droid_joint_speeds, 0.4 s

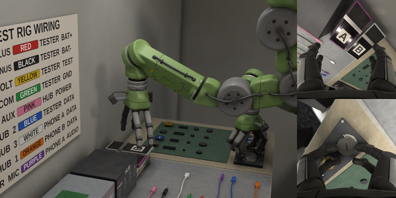R joints -59 -32 40 107 116 153 109, 214 29 826, 0 0 -100, 42 91 0, 38, tips 18 -27 131, 18 28 131, -18 22 129, -18 -22 129. L joints 24 -24 86 53 115 154 -118, 434 358 932, 1 0 -100, 88 -48 1, 126, tips 18 74 147, 18 -74 147, -18 -74 147, -18 74 147. Torso joints 699. Base. Camera -363 1279 1412, 61 -74 -29, -77 -64 2

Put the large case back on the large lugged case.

[-0.04, 0.08, -0.32, 0.29, -0.11, 0.13, 1.74, 0.81, 0.000, 0.000, 0.000, 0.000, 0.000, 0.000, 0.000, 0.000, 0.000, 0.000, 0.000, 0.000, 0.00, 0.00, -0.01, 0.01, 0.01, -0.01, 0.01, 0.00, 0.000, 0.000, 0.000, 0.000, 0.000, 0.000, 0.000, 0.000, 0.000, 0.000, 0.000, 0.000, 0.003, 0.000, 0.000, 0.000]
